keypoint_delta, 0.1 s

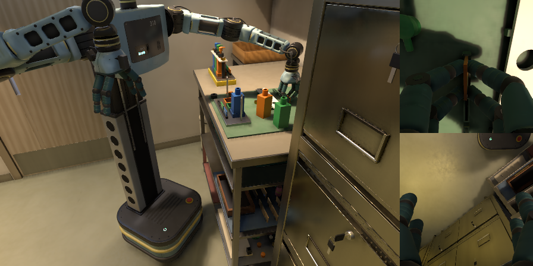R -230 260 619, 0 100 0, 53 0 85, 112, tips 19 -66 131, 19 66 131, -19 66 131, -19 -66 131. L 400 503 1116, 0 100 0, -99 0 -14, 0, tips 19 6 130, 19 -7 130, -19 -7 131, -19 6 131. Base. Camera 1402, -3 52 85, 100 6 0

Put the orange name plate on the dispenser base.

R500500500500500500500500500 L500492500497499499505499501t500472481i500538468m500540465r500459465 B500500500
